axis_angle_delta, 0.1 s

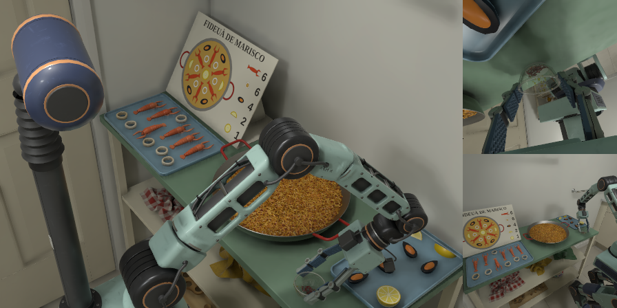R 381 -87 820, -61 35 -71, -50 -87 0, 70. Base. Camera -303 -703 1898, 47 63 -61, 80 -60 0

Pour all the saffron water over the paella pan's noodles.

position: 0.0 0.0 -0.3; rotation: -0.32 -0.95 0.00 0.2; gripper: 6.2
base: 0.0 0.0 0.0
